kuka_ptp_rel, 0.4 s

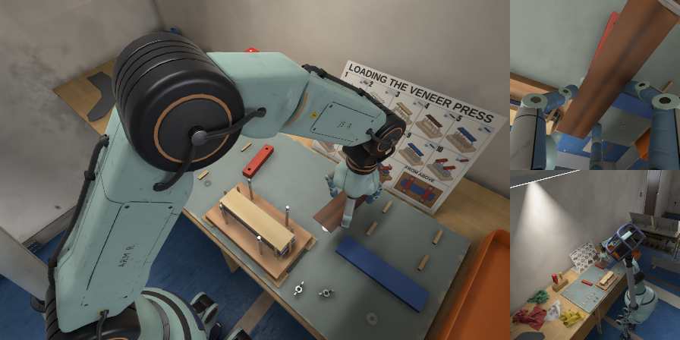R joints 21 25 94 3 52 76, 471 -189 148, 0 -1 -100, -16 -99 1, 83, tips 0 -37 147, 46 31 146, -46 31 147. Torso joints 262. Base. Camera 91 -270 741, 43 43 -79, 64 -76 -7

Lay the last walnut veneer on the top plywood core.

PTP_REL {A1 -2.34, A2 -7.22, A3 8.26, A4 -0.47, A5 -1.41, A6 -20.33}
GRIP(67.9)
